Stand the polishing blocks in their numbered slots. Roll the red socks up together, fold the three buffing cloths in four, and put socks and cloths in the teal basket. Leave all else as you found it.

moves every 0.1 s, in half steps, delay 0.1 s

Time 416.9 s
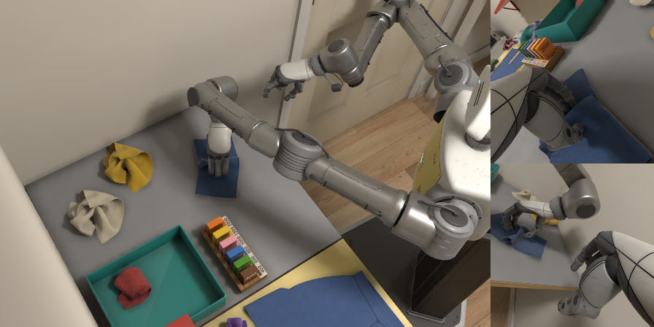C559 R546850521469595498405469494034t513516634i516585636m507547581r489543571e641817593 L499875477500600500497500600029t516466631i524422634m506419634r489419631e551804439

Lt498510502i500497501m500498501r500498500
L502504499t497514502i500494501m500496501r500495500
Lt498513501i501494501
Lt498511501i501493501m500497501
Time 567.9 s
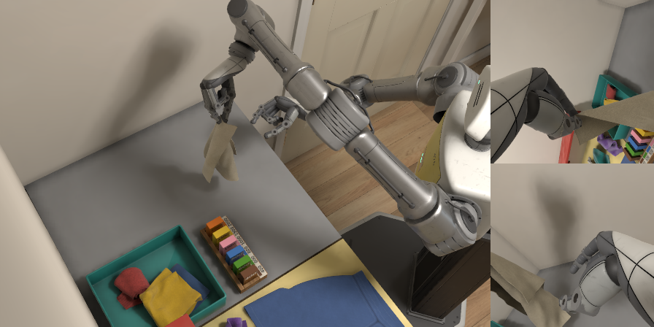C559 R532833480425531442439500579025t514522634i517579636m507547580r489543571e616875547 L503789455516571432594510533000t518455633i518441634m507451567r489454560e564745424

Lt501487495
Lt501487495
Lt501487495
Lt501487495
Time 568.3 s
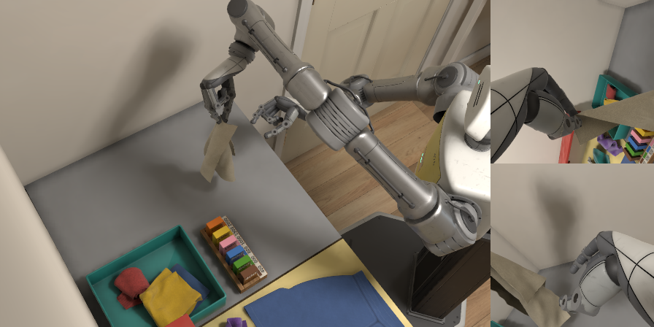C559 R532833480425531442439500579025t514522634i517579636m507547580r489543571e616875547 L503789455516571432594510533000t518455633i518441634m507451567r489454560e564745424

Lt501487495
Lt501487495
Lt501487495
Lt501487495
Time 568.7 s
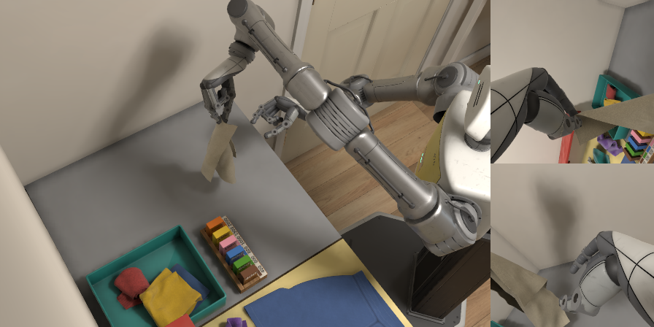C559 R532833480425531442439500579025t514522634i517579636m507547580r489543571e616875547 L503789455516571432594510533000t518455633i518441634m507451567r489454560e564745424

Lt501487495
Lt501487495
Lt501487495
Lt501487495
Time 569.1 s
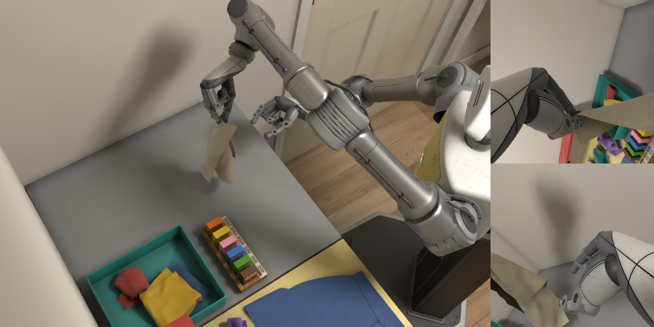C559 R532833480425531442439500579025t514522634i517579636m507547580r489543571e616875547 L503789455516571432594510533000t518455633i518441634m507451567r489454560e564745424

Lt501487495
Lt501487495
Lt501487495
Lt501487495
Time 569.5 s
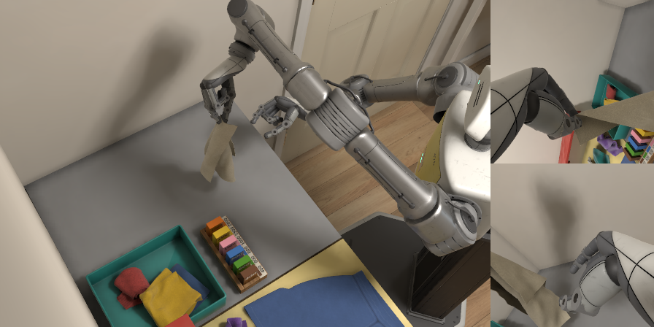C559 R532833480425531442439500579025t514522634i517579636m507547580r489543571e616875547 L503789455516571432594510533000t518455633i518441634m507451567r489454560e564745424

Lt501487495
Lt501487495
Lt501487495
Lt501487495
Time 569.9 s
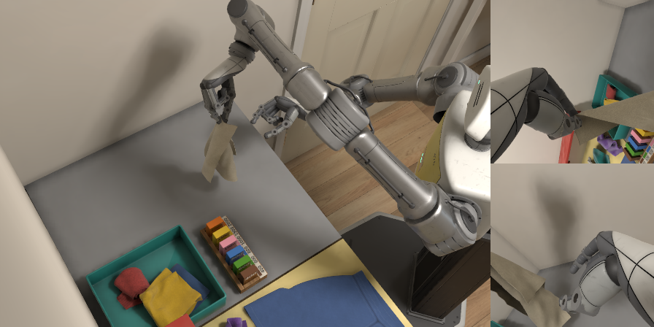C559 R532833480425531442439500579025t514522634i517579636m507547580r489543571e616875547 L503789455516571432594510533000t518455633i518441634m507451567r489454560e564745424

Lt501487495
R498498494 Lt501487495
R494496487499504503500 Lt501487495
R488492477497508503500 Lt501487495
R483490468497512505500 Lt501487495
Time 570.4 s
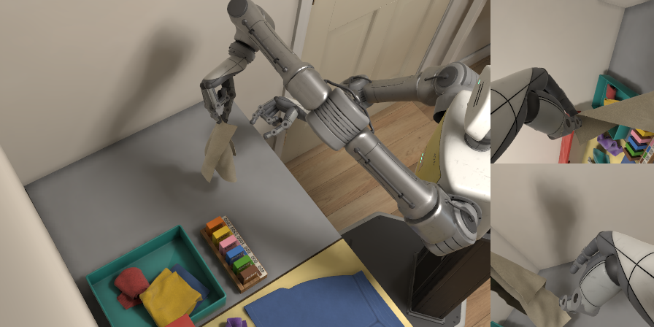C559 R531832480424530443440500580025t514522634i517579636m507547580r489543571e615875546 L503789455516571432594510533000t518455633i518441634m507451567r489454560e564745424

R480490465497514505500e464500451 Lt501487495
R480490465497516505500e466498450 Lt501487495
R480488465496516506500e468496448 Lt501487495
R479488463496514506500e469496447 Lt501487495
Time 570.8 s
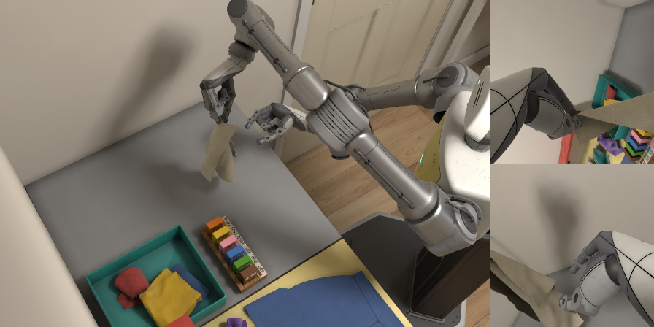C559 R526831473418527449447500585025t514522634i517580636m507547580r489543571e608875536 L503789455516571432594510533000t518455633i518441634m507451567r489454560e564745424

R479490463498514507500e470496449 Lt501487495
R480492465497514505500e473494450 Lt501487495
R475494468497512505500 Lt501487495
R470498474 Lt501487495
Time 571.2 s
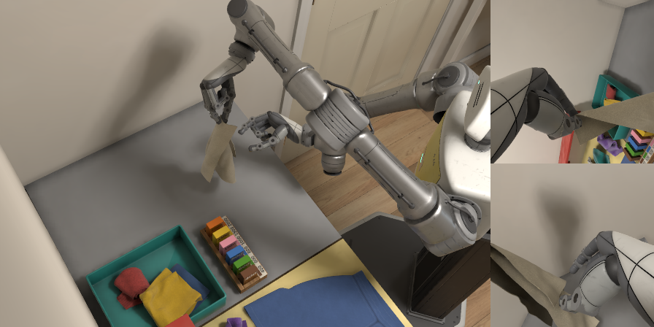C559 R521829467412522458457500590025t514522634i517579636m507547580r489543571e602874525 L503789455516571432594510533000t518455633i518441634m507451567r489454560e564745424

R472502480 Lt501487495
R479502488 Lt501487495
R485502492t500501500i500499500 Lt501487495
R487502494 Lt501487495
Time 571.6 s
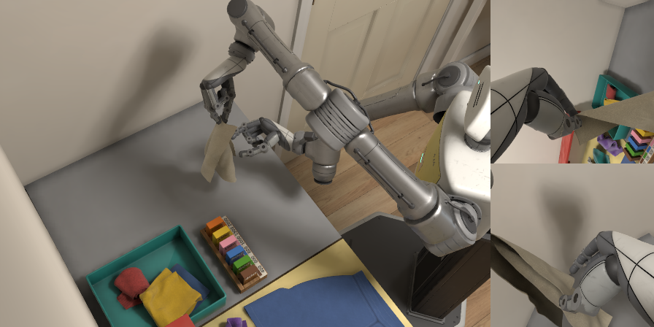C559 R515829463411521460459500591025t514522634i517579636m507547580r489543571e599873520 L503789455516571432594510533000t518455633i518441634m507451567r489454560e564745424

R489502491t500501500 Lt501487495
R489500491t500501500i500499500e492492496 Lt501487495
R489500491t500501500e493492498 Lt501487495
R489502493e493494498 Lt501487495
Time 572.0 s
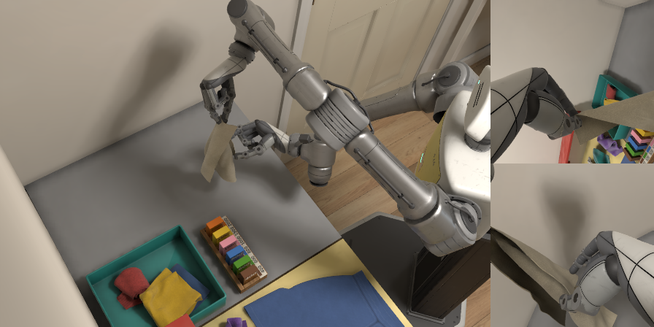C559 R512830461411521460459500591024t514523634i517579636m507547580r489543571e598872518 L503789455516571432594510533000t518455633i518441634m507451567r489454560e564745424

R489502493t500501500i499498500e494496496 Lt501487495
R489502493500502500500e494496496 Lt501487495
R491500492t501503500i500496500 Lt501487495
Rt501505499i501494499m500500499 Lt501487495
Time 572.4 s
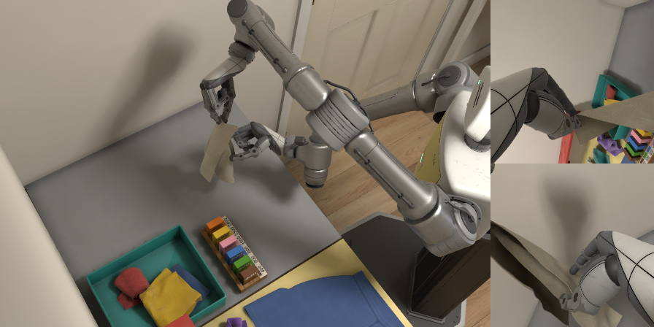C559 R510830460411521460459500591022t514524634i516577636m507547580r489543571e597871518 L503789455516571432594510533000t518455633i518441634m507451567r489454560e564745424

R503498497t500501500i500497500m499500500 Lt501487495
R503498497t501503500i500497500 Lt501487495
R503498497i499496500 Lt501487495
R503498497t501504500m501500500 Lt501487495
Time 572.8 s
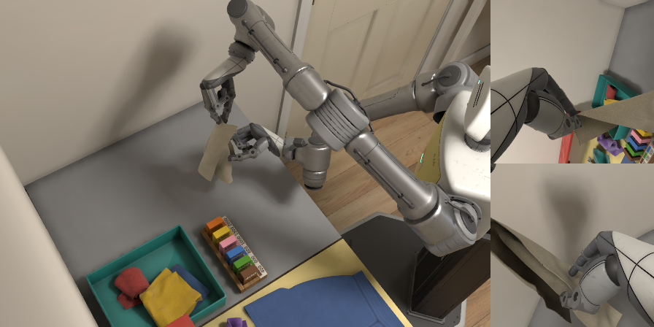C559 R509830459410521461460500592017t515527634i517573636m506547580r489543571e596871517 L503789455516571432594510533000t518455633i518441634m507451567r489454560e564745424

R505498496t501504500i500495500 Lt501487495
Rt501504500 Lt501487495
R503500497t501503500i501495500 Lt501487495
R503498497t500503501 Lt501487495
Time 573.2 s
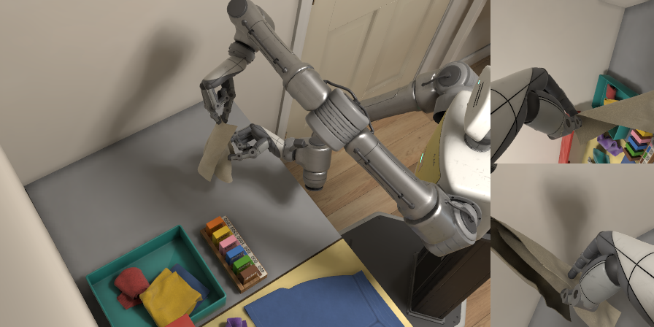C559 R509830458410521461460500592009t516532634i516568636m507547580r489543571e596871516 L503789455516571432594510533000t518455633i518441634m507451567r489454560e564745424

R503498497t501503501i501495500 Lt501487495
R503498497t501504500i500496500 Lt501487495
R503498497t501506500i500494500 Lt501487495
R503498497t501506500i500494500 Lt501487495
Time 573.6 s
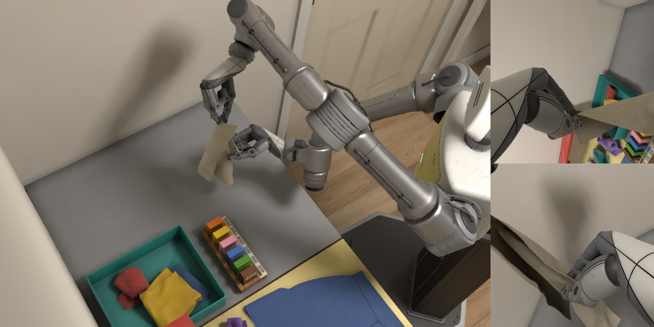C559 R510830458410521461460500592003t516536635i517563636m507547580r489543571e596871516 L503789455516571432594510533000t518455633i518441634m507451567r489454560e564745424

R503498497t501505500i501494500 Lt501487495
Rt501506499i501493498 Lt501487495
Rt501506499i501493498 Lt501487495
Rt501507499 Lt501487495
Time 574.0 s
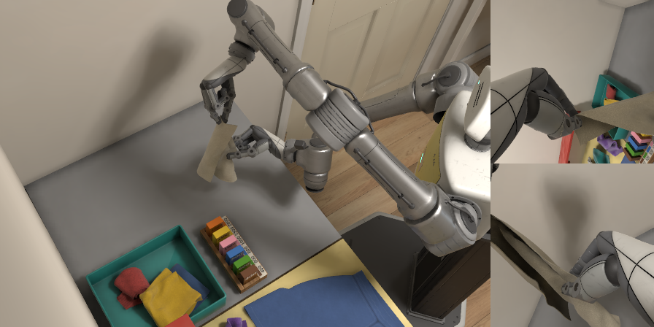C559 R510830457410521461460500592000t517541635i518558636m507547580r489543571e596871515 L503789455516571432594510533000t518455633i518441634m507451567r489454560e564745424

Rt501508498i501492498 Lt501487495
Rt502515495i503484495m500500497r500500497 Lt501487495
Rt502521492i504478491 Lt501487495
Rt503521492m500500496r500500497 Lt501487495
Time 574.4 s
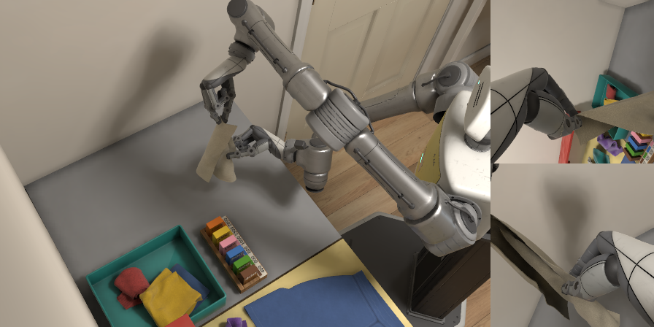C559 R510830457410521461460500592000t517541635i518557636m507547579r489543570e596871515 L503789455516571432594510533000t518455633i518441634m507451567r489454560e564745424

Rt502521492m500500497r500500497 Lt501487495
Rt502521492m500500497r500500497 Lt501487495
Rt502521492m500500497r500500497 Lt501487495
Rt502521492m500500497r500501497 Lt501487495
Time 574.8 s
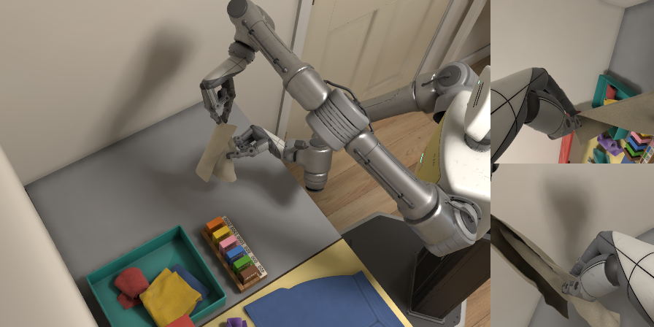C559 R510830457410521461460500592000t517542635i518558636m507547575r489543566e596871515 L503789455516571432594510533000t518455633i518441634m507451567r489454560e564745424

Rt502521492m500500497r500501497 Lt501487495
Rt502521492m500500497r500501497 Lt501487495
Rt502521492m500500497r500501498 Lt501487495
Rt502521492m500501498 Lt501487495
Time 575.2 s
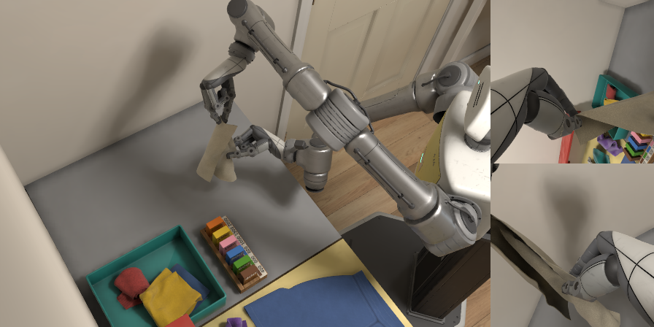C559 R510830457410521461460500592000t517542635i518558636m507547571r489545562e596871515 L503789455516571432594510533000t518455633i518441634m507451567r489454560e564745424

Rt502521492m500501498r500502499 Lt501487495
Rt502521492m500501499 Lt501487495
Rt502521492m500501499 Lt501487495
Rt502521492 Lt501487495
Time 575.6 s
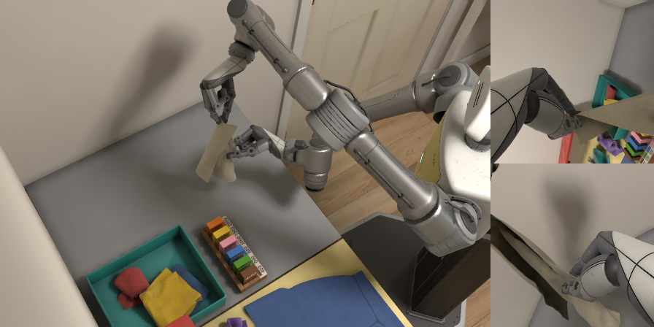C559 R510830457410521461460500592000t517542635i518558636m507548568r489547560e596871515 L503789455516571432594510533000t518455633i518441634m507451567r489454560e564745424

R503498501500498500500t502521492 Lt501487495
R502496506504496499500t502521492 L503498497502502499500t501487495
R503494509507494496500t502521492 L505498496504504501500t501487495e503492495
R504492513511492494500t502521492 L507496496506504500500t501487495e508486491
R505490515511490494500t502521492 L509494495508504499500t501487495e507486489
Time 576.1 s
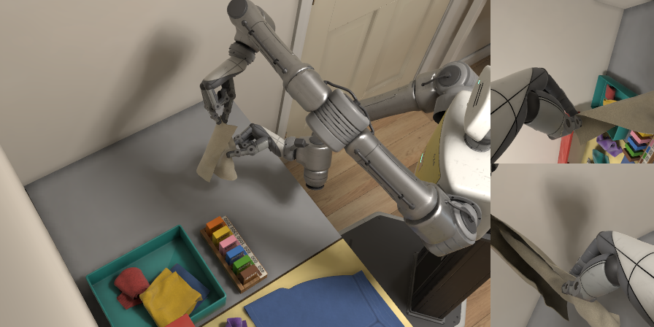C559 R510830458411522459458499591000t517542635i518558636m507549568r489547560e596871517 L503789455516572432594509532000t518455633i518441634m507451567r489454560e564744423

R504490520513490494500t502521492 L507494496508506499500t501487495
R504488518513490494500t502521492 L507498496508506499500t501487495
R504488518515488493500t502521492 L507498496508508499500t501487495
R504488520515488493500t502521492 L508496493510508499500t501487495
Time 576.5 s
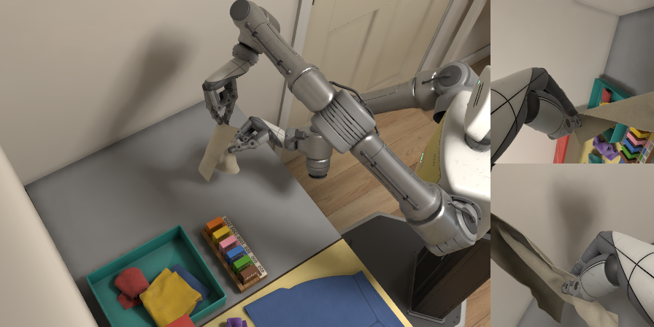C559 R511829462416531455451493587000t517542635i518558636m507549568r489547560e596868524 L504789454513575436596507528000t518455633i518441634m507451567r489454560e565740419

R505486521514488491500t502521492e495474542 L511496494510508499500t501487495
R505486521516488490500t502521492 L511498494510506499500t501487495
R505486521516486490500t502521492 L509500495510508499500t501487495
R503486522518486490500t502521492 L506500494512508498500t501487495
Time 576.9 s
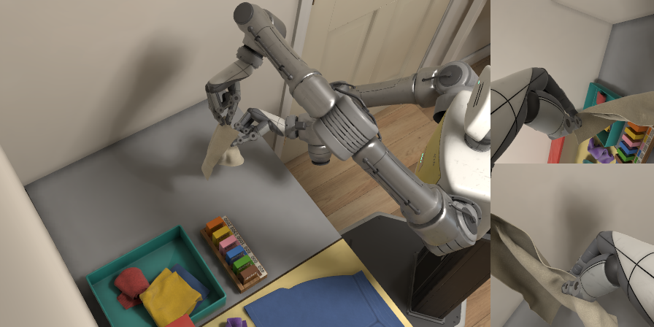C559 R511827466422540452443487581000t517541635i518557636m507549568r489547560e595863531 L506789453510579440597505523000t518455633i518441634m507451567r489454560e565737413

R503484522518484490500t502521492 L508500493512508498500t501487495
R505484521518484490500t502521492 L510502492512508498500t501487495
R505484521518484490500t502521492e496462546 L511504494513508500500t501487495
R504484524518484490500t502521492e496458546 L509504497513510500500t501487495
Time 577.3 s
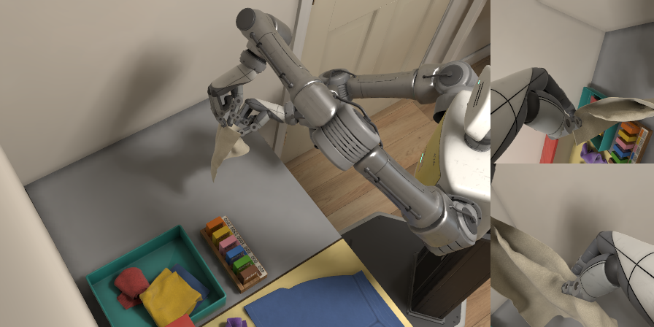C559 R512825470431552450434482573000t517541635i518557636m507549568r489547560e594858540 L507790452508584446598502518000t518455633i518441634m507451567r489454560e565735406

R504484524520484489500t502521492e498458545 L509504495512510498500t501487495
R503484522520484489500t502521492e499458540 L511506494512510498500t501487495
R505484521520484489500t502521492 L511508494512510498500t501487495
R505486521520484489500t502521492 L511508496512510498500t501487495
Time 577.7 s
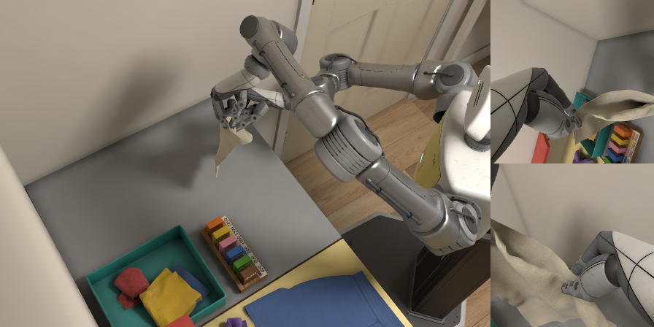C559 R513823475441563450425479562000t517541635i518557636m507549568r489547560e594849548 L508791452505588453599500511000t518455633i518441634m507451567r489454560e565734398

R503486522520484489500t502521492 L511510496512510498500t501487495
R503486522521482489500t502521492 L511512496515510499500t501487495
R503486520521482489500t502521492 L511512496515510499500t501487495
R504486520520484489500t502521492 L509512497514508497500t501487495e487516467
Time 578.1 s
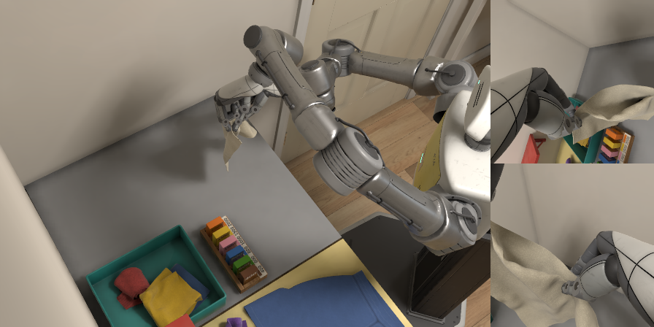C559 R514821480452574453416477549000t517541635i518557636m507549568r489547560e594840555 L510794452502592461600499503000t518455633i518441634m507451567r489454560e564735391

R504488520520484489500t502521492 L509514497512510498500t501487495e485518469
R504490518520484489500t502521492 L510518499512510498500t501487495e487518468
R503488516520482489500t502521492 L510516499513510500500t501487495
R503488516520484489500t502521492 L510516499513510500500t501487495
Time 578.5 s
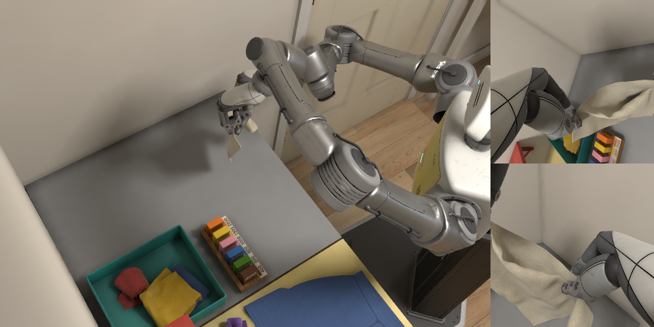C559 R515819484464584460409478536000t517541635i518557636m507549568r489547560e594831560 L511797452501595469600498496000t518455633i518441634m507451567r489454560e562737384

R504490518520484489500t502521492 L510518499512510498500t501487495
R503492516520484489500t502521492 L511520501512508498500t501487495
R503492514518484490500t502521492 L511520501512508498500t501487495
R503492514518486490500t502521492 L511520501512510498500t501487495
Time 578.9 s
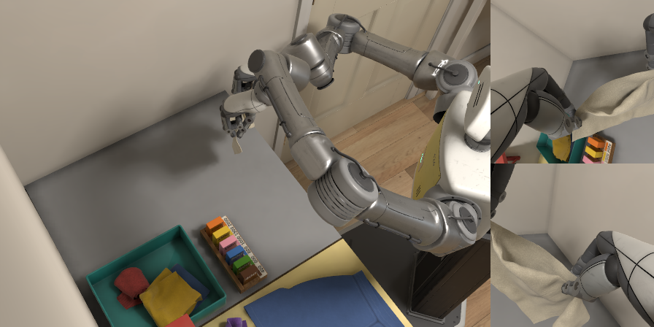C559 R516818488475591468404481522000t517541635i518557636m507549568r489547560e594823563 L513801453500597477599498489000t518455633i518441634m507451567r489454560e561739377

R504492513518486490500t502521492 L509520501512510498500t501487495
R504492511518486490500t502521492 L509520501512508498500t501487495
R504492511516486492500t502521492 L509520501512508498500t501487495
R503494509516486492500t502521492 L509520501510508499500t501487495
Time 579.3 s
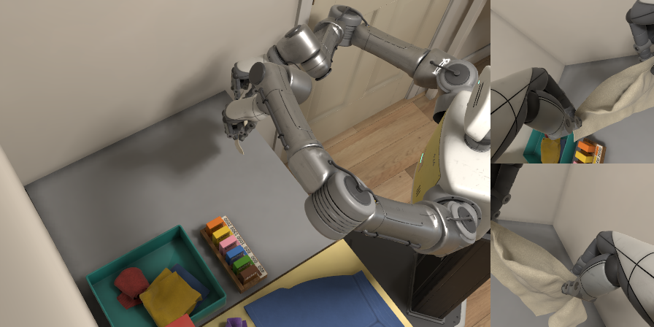C559 R516817491484596478401486510000t517541635i518557636m507549568r489547560e593816565 L515806453500599485598498483000t518455633i518441634m507451567r489454560e560742372

R503496509516488490500t502521492 L509518501510508499500t501487495
R503496508514488491500t502521492e495472497 L509518503510508499500t501487495
R503494508513488494500t502521492e498472501 L507518502508506499500t501487495
R503494508513488494500t502521492e497478499 L507518502508506499500t501487495
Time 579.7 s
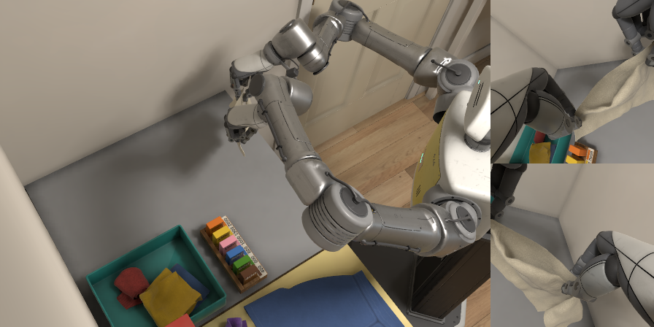C559 R517817494492599488400492499000t517541635i518557636m507549568r489547560e593811564 L516810454500600492597498477000t518455633i518441634m507451567r489454560e559745367

R504494507513490494500t502521492 L508516504508506499500t501487495
R504496505511492494500t502521492 L508514504508506499500t501487495
R503496503511492494500t502521492 L507512502506506500500t501487495
R503496503509492495500t502521492 L507510502506504500500t501487495
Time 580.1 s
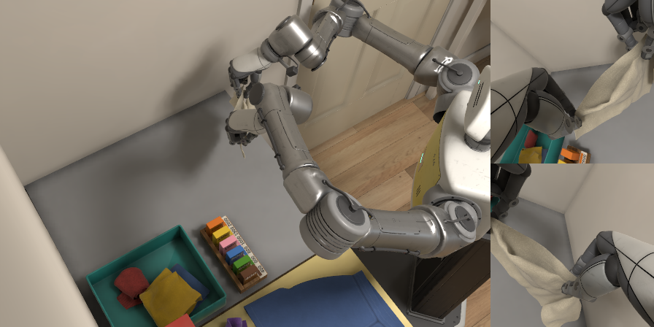C559 R517816496497600496400497492000t517541635i518557636m507549568r489547560e592806564 L517814455500600497596499473000t518455633i518441634m507451567r489454560e558747365

Rt502521492 L504506501t501487495
Rt502521492 Lt501487495
R503498501500500500500t502521492 Lt501487495
Rt502521492 Lt501487495
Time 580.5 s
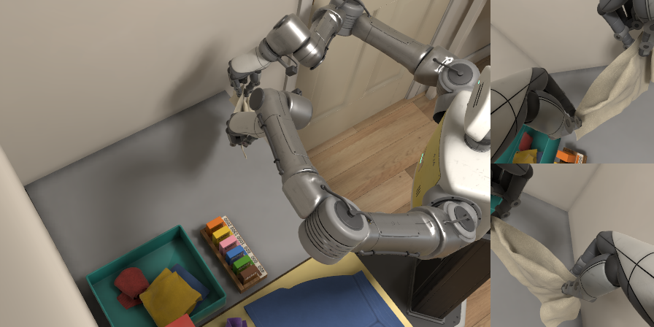C559 R517816496500600500401500488000t517541635i518557636m507549568r489547560e592804564 L517816455500600500596500471000t518455633i518441634m507451567r489454560e558749363

Rt502521492 Lt501487495
Rt502521492 Lt501487495
Rt502521492 Lt501487495
Rt502521492 Lt501487495
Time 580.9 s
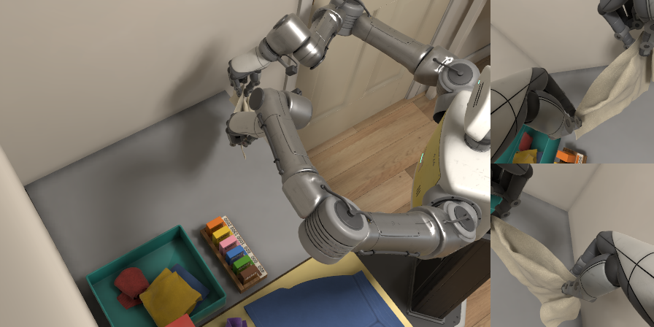C559 R517816496500600500401500488000t517541635i518557636m507549568r489547560e592804564 L517816456500600500596500471000t518455633i518441634m507451567r489454560e557749363

Rt502521492 Lt501487495
Rt502521492 Lt501487495
Rt502521492 Lt501487495
Rt502521492 Lt501487495
R501500497496504501500t502521492 L501494497498498501500t501487495
R501500496491506505500t502521492 L499488496496494501500t501487495
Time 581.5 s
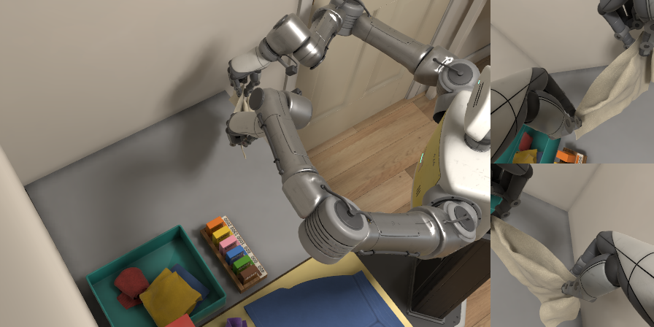C559 R517816496500600499401500488000t517541635i518557636m507549568r489547560e592804564 L517816455500600500596500471000t518455633i518441634m507451567r489454560e557749363

R502502493487510506500t502521492 L499482496494492500500t501487495
R502502493487512506500t502521492 L497480497492490501500t501487495
R501504491486512509500t502521492 L497478497492488501500t501487495
R501504491484512510500t502521492 L494478496492488501500t501487495
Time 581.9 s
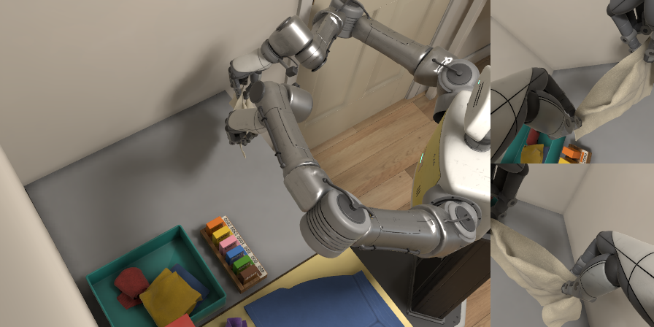C559 R517816495495599491400495496000t517541635i518557636m507549568r489547560e592808564 L516812455500600496597499477000t518455633i518441634m507451567r489454560e558747366

R501504489482514510500t502521492 L494478496492488501500t501487495
R501504489480514509500t502521492 L494476496492486501500t501487495
R500506487480516511500t502521492 L494474496490484501500t501487495
R501506485480516511500t502521492 L495474497490484501500t501487495
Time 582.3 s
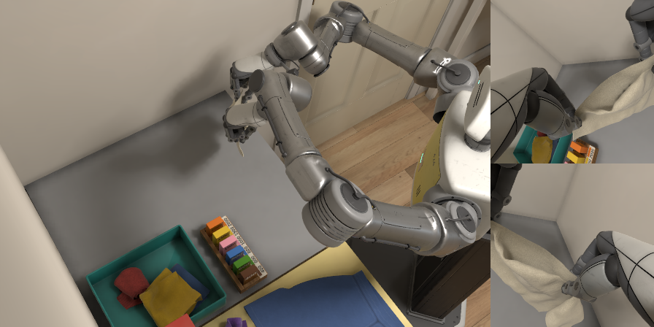C559 R516817492487597479401488506000t517541635i518557636m507549568r489547560e594814565 L515808453501600490599498487000t518455633i518441634m507451567r489454560e559744370

R501506483479516511500t502521492 L495474497490484501500t501487495
R501508483477516512500t502521492 L493474498490484501500t501487495e506484538
R501508483477518512500t502521492 L492474496487484500500t501487495
R500506481477520512500t502521492 L493474498487482500500t501487495
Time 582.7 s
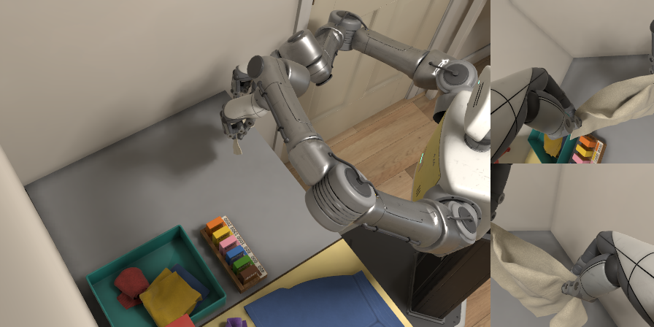C559 R515819488476591467404482521000t517541635i518557636m507549568r489547560e595822565 L513803453502599483600498499000t518455633i518441634m507451567r489454560e560740376

R499508479477520512500t502521492 L491476499488482502500t501487495
R499510477477518512500t502521492 L491476499490482501500t501487495
R501510477477518512500t502521492 L491478499490482501500t501487495
R501510477475520515500t502521492 L494480500487482500500t501487495
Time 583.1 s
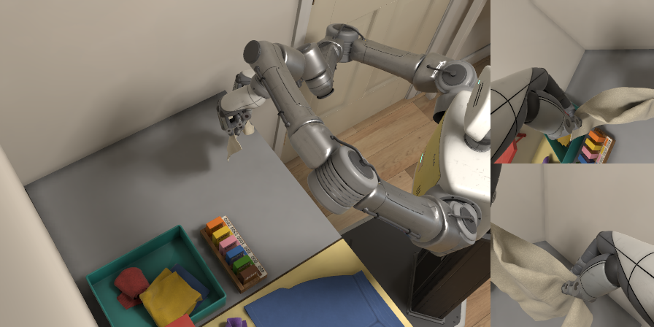C559 R514821484463582456409479537000t517541635i518557636m507549568r489547560e595832561 L511798452505597476599498512000t518455633i518441634m507451567r489454560e562738384

R500512475475520515500t502521492 L492480501487482500500t501487495
R500512475475520513500t502521492e502552468 L492480501488482502500t501487495
R499512473477520512500t502521492 L492482501488482502500t501487495
R499512473477520512500t502521492 L492486503488482502500t501487495
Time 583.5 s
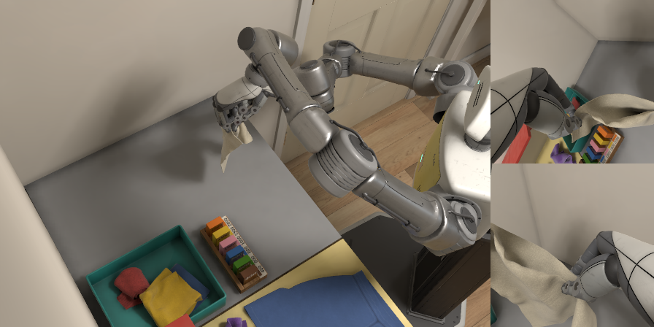C559 R513822479449570449418479553000t517541635i518557636m507549568r489547560e595843555 L509794452508595468597500524000t518455633i518441634m507451567r489454560e562737392

R499514471477518512500t502521492 L492488503487482500500t501487495
R499514473477518514500t502521492 L492488501487482500500t501487495
R499514473477518514500t502521492 L492488503490482501500t501487495
R499512471477518512500t502521492 L494490502490484501500t501487495e505506551
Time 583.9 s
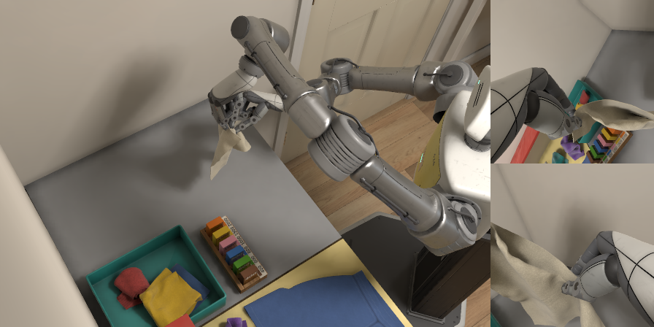C559 R512825473437556446428482567000t517541635i518557636m507549568r489547560e596854546 L507792453513592462593502537000t518455633i518442634m507451567r489454560e562737402

R499512471479518511500t502521492 L494492502490484501500t501487495e508504554
R499512473479518511500t502521492 L492492503490484501500t501487495e507508552
R499512473480516511500t502521492 L493494504490486501500t501487495
R498510475480514511500t502521492 L495494504490486501500t501487495
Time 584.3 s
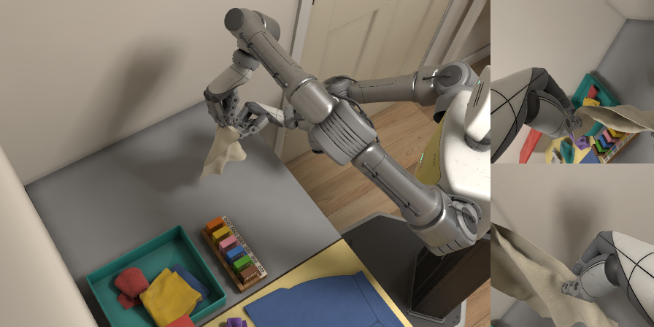C559 R511827468426542447438488577000t517541635i518557636m507549568r489547560e597863536 L505790453517589457588506547000t518455633i518442634m507451567r489454560e564738411

R499506484487510506500t502521492 Lt501487495
R501502491t502521492 Lt501487495
Rt502521492 Lt501487495
Rt502521492 Lt501487495
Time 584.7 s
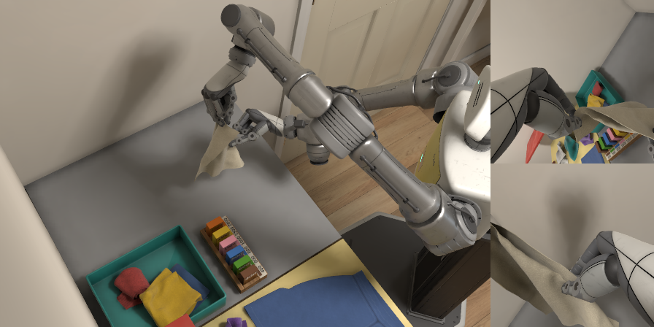C559 R511828465422535449443491582000t517541635i518557636m507549568r489547560e598868529 L505790454519587455586508551000t518455633i518442634m507451567r489454560e564740416

Rt502521492 Lt501487495
Rt502521492 Lt501487495
Rt502521492 Lt501487495
R502500493497504503500t502521492 L500498500498496501500t501487495
